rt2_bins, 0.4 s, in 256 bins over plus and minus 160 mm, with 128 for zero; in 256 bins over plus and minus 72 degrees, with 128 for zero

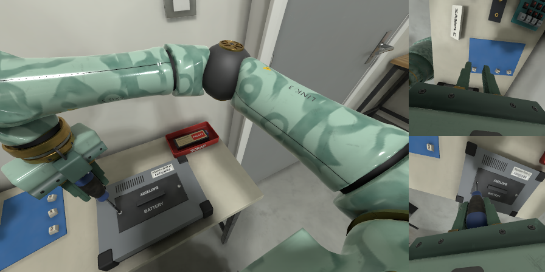R 399 93 197, -4 -2 -100, 52 -86 -1, 29. L 443 364 169, 1 -2 -100, 100 0 1, 24. Base. Camera 165 -36 505, 61 -31 -73, -45 -89 0

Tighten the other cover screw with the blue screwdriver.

0 128 128 128 128 128 41 254 128 128 128 128 128 128 200 128 128 128
